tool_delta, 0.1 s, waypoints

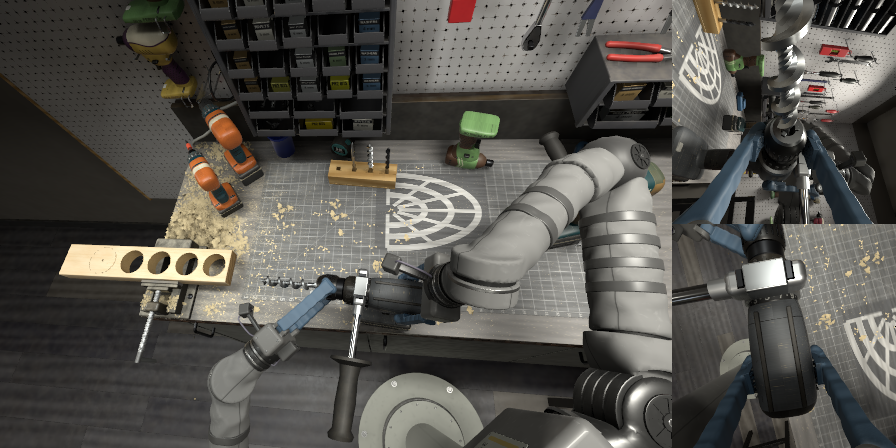R 64 673 158, -31 95 11, 17 -6 98, 62. L -87 671 177, 76 -11 64, -4 -99 -13, 46. Camera 898, -10 90 43, 99 11 0

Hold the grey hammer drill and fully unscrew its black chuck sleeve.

R499501501501500501483 L499500502491499509484
